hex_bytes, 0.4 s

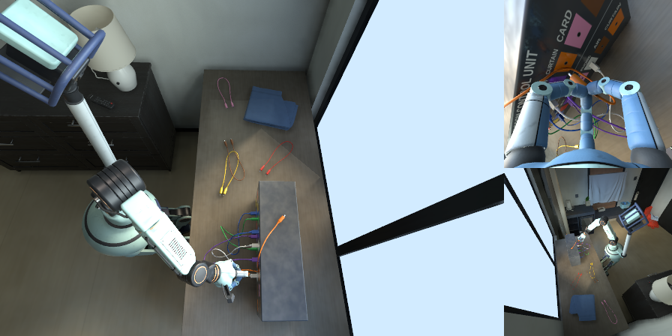R 7 1029 51, 60 80 1, -80 60 -1, 1, tips 0 -8 130, 8 1 134, -8 2 134. Base. Camera 1208, 4 89 45, 100 -5 0

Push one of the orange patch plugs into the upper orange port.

80B7EA8DC7EE81681FFFF8007EF81282781282C7DB81982C800800800
